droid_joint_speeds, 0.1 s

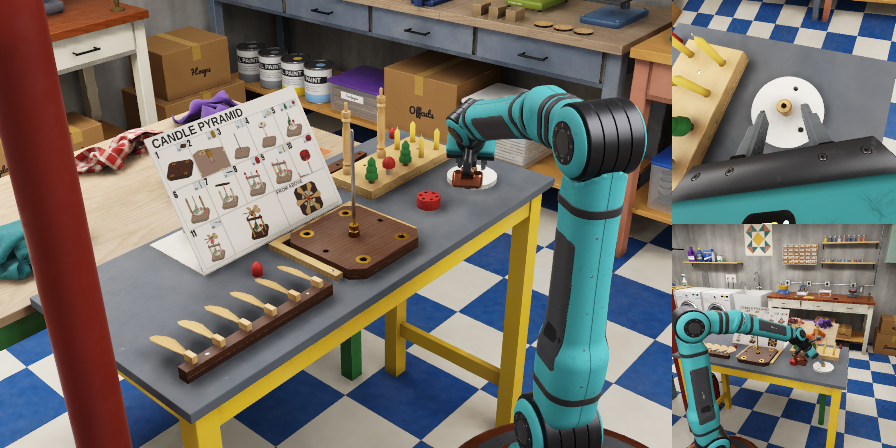R joints 34 -5 118 -33 32 -131, 565 -417 55, 34 -58 -74, -86 -50 0, 46. Base. Camera -463 1129 904, 61 -63 -48, -73 -68 -3

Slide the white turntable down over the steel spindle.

[0.03, 0.10, -0.01, -0.06, -0.09, 0.05, 0.58, 0.000, 0.000, 0.00]
